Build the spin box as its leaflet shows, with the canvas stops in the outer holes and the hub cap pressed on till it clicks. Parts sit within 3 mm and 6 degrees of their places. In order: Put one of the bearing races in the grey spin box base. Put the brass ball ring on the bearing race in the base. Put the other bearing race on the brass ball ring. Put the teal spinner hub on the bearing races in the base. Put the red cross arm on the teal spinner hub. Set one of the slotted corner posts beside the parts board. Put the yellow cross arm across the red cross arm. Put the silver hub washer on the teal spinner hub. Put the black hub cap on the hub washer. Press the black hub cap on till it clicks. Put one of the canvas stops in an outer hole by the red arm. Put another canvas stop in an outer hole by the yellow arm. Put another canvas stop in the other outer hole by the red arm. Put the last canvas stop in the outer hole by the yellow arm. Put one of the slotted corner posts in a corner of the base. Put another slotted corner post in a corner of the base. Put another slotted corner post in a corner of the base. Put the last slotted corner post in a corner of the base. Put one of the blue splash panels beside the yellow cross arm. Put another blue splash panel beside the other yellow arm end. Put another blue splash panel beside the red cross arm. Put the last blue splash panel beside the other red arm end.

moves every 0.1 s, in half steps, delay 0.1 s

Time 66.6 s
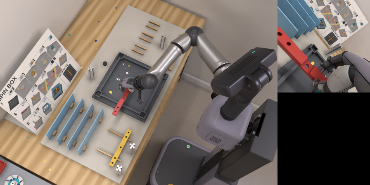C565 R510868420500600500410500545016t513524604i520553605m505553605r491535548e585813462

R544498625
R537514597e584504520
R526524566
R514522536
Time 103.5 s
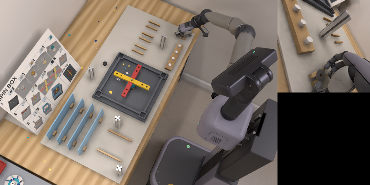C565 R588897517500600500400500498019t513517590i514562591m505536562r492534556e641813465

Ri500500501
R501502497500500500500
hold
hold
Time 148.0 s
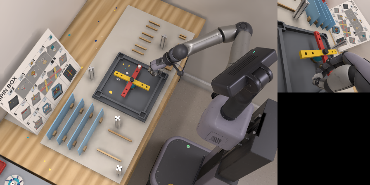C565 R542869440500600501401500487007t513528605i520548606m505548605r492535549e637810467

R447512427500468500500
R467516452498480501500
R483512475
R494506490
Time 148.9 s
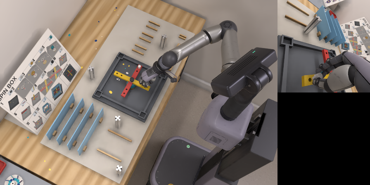C565 R533871429500600500405500469007t513528605i520548606m505548605r492535549e620813470

R503512501491500496500
R502512499493500497500
R501512497m500497500
R501512497
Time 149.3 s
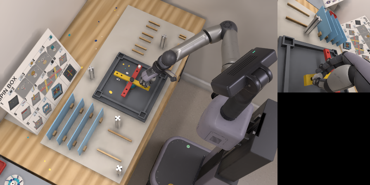C565 R534872429502600496405500469007t513528605i520548606m505548605r492535549e621813470

R501512497
R499512498
R499512498
R497510499
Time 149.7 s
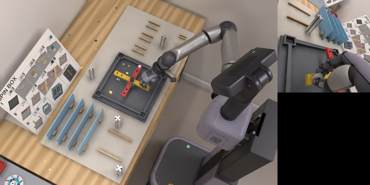C565 R534874429502600495405501469007t513528605i520548606m506548606r492535549e620813470

hold
hold
R499502498
Rt501507498i500497499m499496498
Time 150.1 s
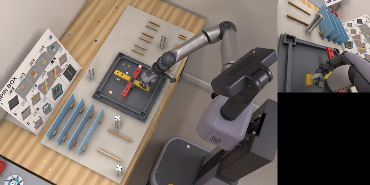C565 R534876429502600495405501469007t513528605i520548606m506548606r492535549e620814470

hold
hold
R499492498
R499482498
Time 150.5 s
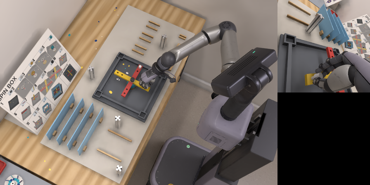C565 R534876429502600495405501469007t513528604i520548606m505548606r492535549e620814470

R499476498
R501474497
R501480497507500503500
R498484497510500506500
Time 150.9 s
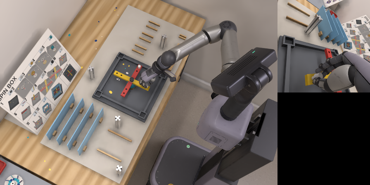C565 R534873429502600495405501469007t513528604i520548606m505548606r492535549e620813470

hold
hold
R499498498503500501500
hold
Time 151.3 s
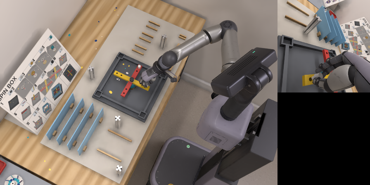C565 R533871429500600500405500469007t513528604i520548606m505548606r492535549e620812470

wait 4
R501500497
hold
hold
R501498497
hold
hold
hold
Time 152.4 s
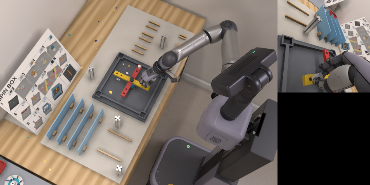C565 R534871429500600500405500469007t513528604i520548606m505548606r492535549e621812470

R499504498502500503500
R499510498503500505500
R499514498505500504500
R501514497
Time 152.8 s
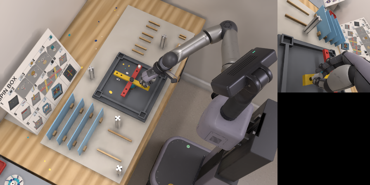C565 R534872429498600501405499469007t513528604i520548606m505548606r492535549e621813470

R501512497
R499512498
R499512498
R500512500
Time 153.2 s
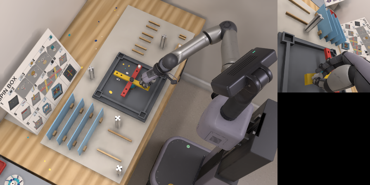C565 R534874429498600502405499469007t513528604i520548606m505548606r492535549e620813470

R499512498
R497510499
hold
hold
